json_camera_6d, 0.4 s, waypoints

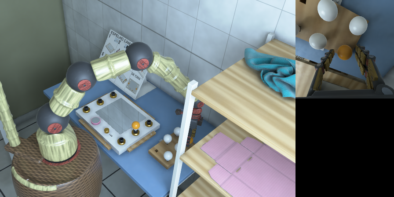R 220 211 1650, -4 75 66, 33 -61 72, 64. Base. Camera 1307, 5 -75 -66
{"arm": {"position": [0.220, 0.211, 1.650], "rotation": [-0.942, -0.250, 0.223, 0.333, -0.615, 0.715], "gripper": 0.064}, "base": [0.000, 0.000, 0.000]}

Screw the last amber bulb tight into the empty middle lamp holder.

{"arm": {"position": [0.220, 0.211, 1.650], "rotation": [-0.942, -0.250, 0.224, 0.333, -0.615, 0.715], "gripper": 0.040}, "base": [0.000, 0.000, 0.000]}
